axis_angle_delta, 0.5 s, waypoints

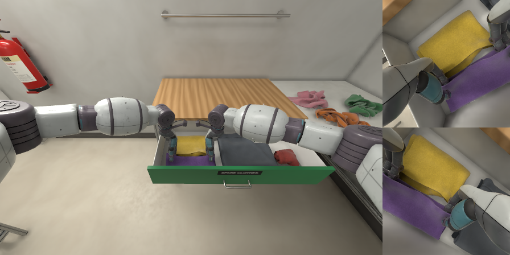R 679 -105 52, -65 0 -76, 76 1 -65, 2, tips 21 47 153, 30 70 154, 6 70 154. L 679 105 53, -66 1 -75, -75 0 66, 5, tips 22 -46 153, 30 -72 154, 6 -71 155. Base. Head 0 42. Camera 237 0 672, 74 0 -67, 0 -100 0

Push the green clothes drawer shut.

right position: -0.3 0.0 0.3; rotation: -0.10 0.84 -0.53 0.1; gripper: 2.5; thumb: 0.0 -1.2 0.0; index: 0.0 1.1 0.0; middle: 0.0 1.0 0.0
left position: -0.3 0.1 0.2; rotation: 0.98 0.09 0.16 0.1; gripper: 2.5; thumb: 0.0 1.0 0.0; index: 0.0 -0.9 0.0; middle: 0.0 -1.0 0.0
base: 0.0 0.0 0.0
head: 0.0 -0.1
